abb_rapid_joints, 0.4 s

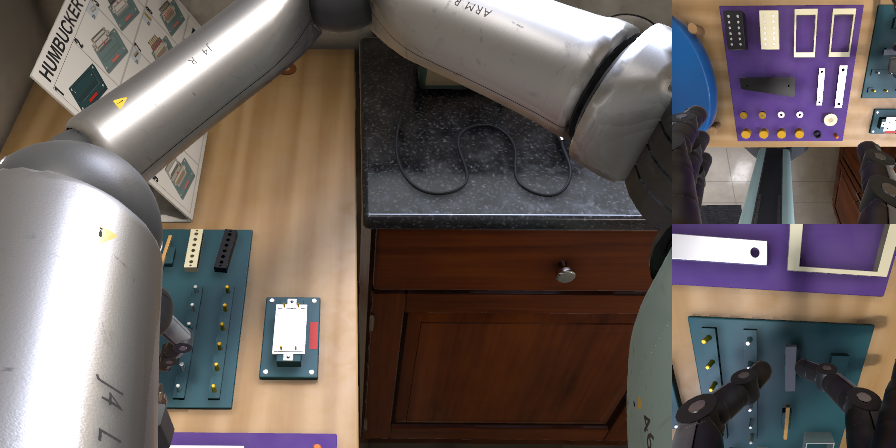R joints 96 38 -112 90 -70 2 128, 577 -250 47, 4 0 -100, 97 22 4, 20, tips 0 -20 145, 23 100 132, 0 17 146, -23 100 132. L joints 130 4 -116 98 -62 37 -86, 485 -28 256, 0 0 -100, 0 -100 0, 126, tips 0 76 145, 23 -74 147, 0 -74 147, -23 -74 147. Torso joints 719. Base. Camera 311 150 769, 7 -66 -75, -100 -10 0
T_ROB_R: MoveAbsJ [95.6,38.5,-111.9,89.6,-70.1,2.4,128.4], vmax, fine, tool0;
T_ROB_R: g_MoveTo 19.7;
T_ROB_R: Set_thumb [0.0,-20.1,144.8];
T_ROB_R: Set_index [23.0,99.7,131.8];
T_ROB_R: Set_middle [0.0,17.4,146.2];
T_ROB_R: Set_ring [-23.0,99.7,131.8];
T_ROB_L: MoveAbsJ [130.0,3.6,-116.1,97.5,-61.7,36.5,-86.2], vmax, fine, tool0;
T_ROB_L: g_MoveTo 126.1;
T_ROB_L: Set_thumb [0.0,75.7,144.9];
T_ROB_L: Set_index [23.0,-74.1,146.5];
T_ROB_L: Set_middle [0.0,-74.1,146.5];
T_ROB_L: Set_ring [-23.0,-74.1,146.5];
Set_torso [719.3];
Set_base [0.0,0.0,0.0];

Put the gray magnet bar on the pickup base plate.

T_ROB_R: MoveAbsJ [94.7,37.4,-111.1,87.8,-70.2,1.9,132.3], vmax, fine, tool0;
T_ROB_R: g_MoveTo 20.0;
T_ROB_R: Set_thumb [0.0,-19.7,144.9];
T_ROB_R: Set_index [23.0,103.8,127.7];
T_ROB_R: Set_middle [0.0,18.0,146.3];
T_ROB_R: Set_ring [-23.0,103.8,127.7];
Set_base [-0.1,0.1,0.0];
